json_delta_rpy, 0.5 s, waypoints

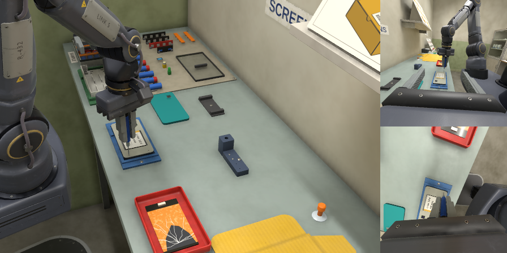R 294 -197 79, 0 0 -100, -98 -18 0, 12. L 371 100 164, -20 -98 0, -98 20 0, 94. Base. Camera -14 -908 640, 46 68 -58, 83 -55 1

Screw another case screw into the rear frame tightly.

{"right": {"position": {"x": 0.1, "y": -0.2, "z": 0.4}, "rotation": {"roll": 0.1, "pitch": 0.0, "yaw": 64.7}, "grip": 0.00}, "left": {"position": {"x": -0.1, "y": -0.2, "z": 0.0}}, "base": {"forward": -0.1, "left": -0.1, "turn_left": 0.0}}
